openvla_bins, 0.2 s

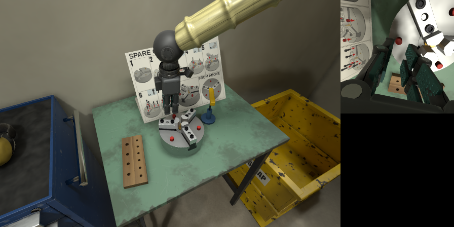R 1 -26 655, 2 69 72, 17 71 -68, 24. Camera 582, -4 -70 -71

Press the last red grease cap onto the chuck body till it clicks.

129 107 105 128 129 127 145
